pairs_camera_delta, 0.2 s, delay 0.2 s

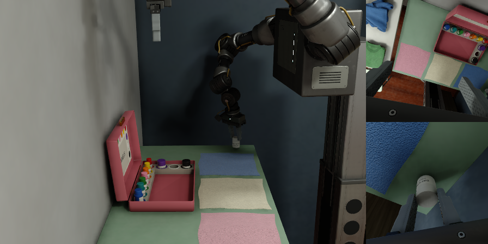R 255 71 1970, 17 90 41, -68 -20 71, 33. L -75 -249 1167, 2 96 30, -6 -29 95, 110. Camera 723, -2 -95 -30

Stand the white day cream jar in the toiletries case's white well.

R: position x=-51 y=-10 z=-45 rotation rx=-0.1 ry=+3.3 rz=+1.1 grip=-2 | L: position x=+0 y=+0 z=+0
